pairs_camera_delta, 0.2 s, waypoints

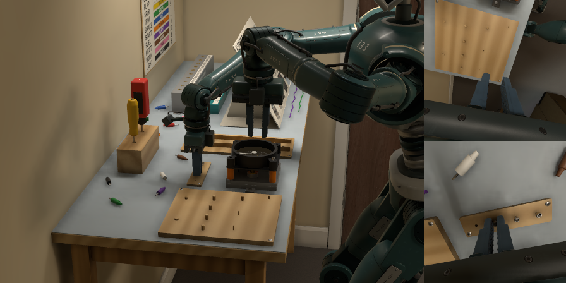R -40 77 1908, 1 92 38, 17 -38 91, 8. L 103 -24 1605, 1 92 38, 99 5 -16, 21. Base. Camera 809, -1 -92 -38

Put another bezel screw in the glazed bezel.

R: position x=+1 y=-12 z=-6 rotation rx=+0.0 ry=-0.5 rz=-0.2 grip=-8 | L: position x=+0 y=+0 z=+0 | base forward=+0 left=+0 turn_left=+0.0
